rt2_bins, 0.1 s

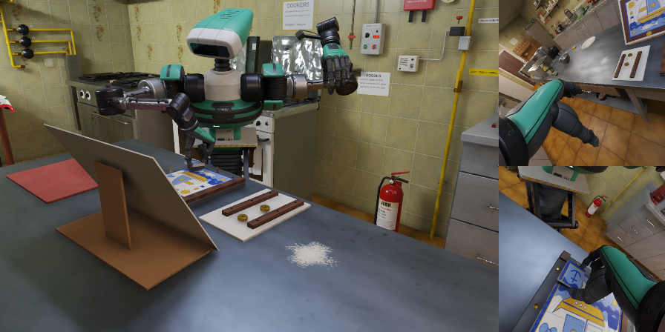R 418 -78 56, 5 -13 -99, -68 72 -13, 30, tips 17 15 124, 15 74 125, 6 45 63, -10 43 56, -22 41 51. L 379 366 307, 16 0 -99, -99 0 -16, 96, tips 15 12 123, 21 -106 124, 4 -106 125, -13 -107 122, -28 -104 102. Base. Camera 1627 68 468, -94 2 -34, 3 100 -1

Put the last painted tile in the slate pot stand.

0 128 128 124 128 128 128 216 127 128 128 128 128 128 128 128 128 128 128 128 128 128 128 128 128 128 128 128 128 0 128 128 128 128 128 128 128 128 128 128 128 128 128 128 128 128 128 128
